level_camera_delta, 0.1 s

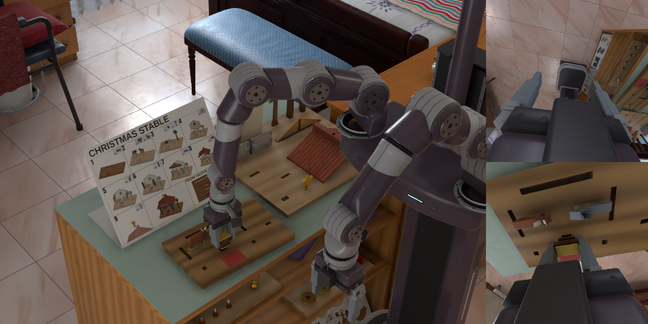R -56 1457 1519, 0 100 1, 80 -1 60, 43. L 197 1230 1090, 0 100 0, -66 0 75, 94. Base. Camera 1523, 0 62 79, 100 0 0

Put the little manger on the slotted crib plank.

R500506500500499500490 L500500500500500500500 B500500500
